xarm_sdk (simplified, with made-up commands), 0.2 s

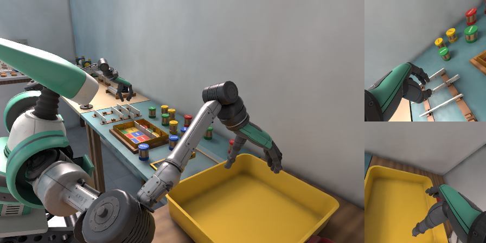R 550 -471 190, 0 0 -100, 87 -50 0, 96, tips 15 -12 123, 21 106 124, 4 106 125, -13 107 122, -28 104 102. L 572 448 99, 0 0 -100, -100 -7 0, 18, tips 15 -30 124, 23 -63 126, 7 -63 125, -10 -40 66, -21 -39 60. Base. Camera 81 -819 541, 53 75 -39, 83 -56 4
right.set_servo_cartesian([550.2, -470.7, 189.5, 179.9, -0.1, 60.3])
right.set_gripper_position(850)
right.move_thumb(15.0, -12.0, 123.1)
right.move_index(21.1, 105.7, 124.2)
right.move_middle(4.0, 106.3, 125.3)
right.move_ring(-12.5, 106.7, 121.6)
right.move_little(-28.1, 104.4, 102.2)
left.set_servo_cartesian([571.7, 447.5, 98.9, 179.9, 0.3, -86.1])
left.set_gripper_position(159)
left.move_thumb(14.9, -30.1, 124.4)
left.move_index(23.4, -62.9, 125.8)
left.move_middle(6.5, -63.3, 125.5)
left.move_ring(-9.7, -40.1, 65.6)
left.move_little(-21.5, -39.1, 59.7)
base.move(0.0, 0.0, 0.0)

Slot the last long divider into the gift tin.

right.set_servo_cartesian([550.3, -471.0, 189.3, 179.9, 0.0, 60.3])
left.set_servo_cartesian([571.9, 459.7, 75.5, 180.0, 0.5, -86.0])
left.set_gripper_position(160)
left.move_thumb(15.0, -29.9, 124.5)
left.move_index(23.4, -63.0, 125.8)
left.move_middle(6.5, -63.4, 125.4)
left.move_ring(-9.8, -39.9, 66.0)
left.move_little(-20.8, -39.5, 59.2)
